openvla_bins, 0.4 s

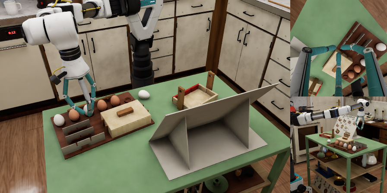R -196 49 836, 10 82 56, -54 -43 73, 17, tips 0 -15 200, 13 7 199, -13 7 199. Base. Camera 737, -3 -80 -60

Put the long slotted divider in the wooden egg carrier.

106 127 134 134 130 139 25 128 128 128 128 128 128 128 128 128 128 128 128
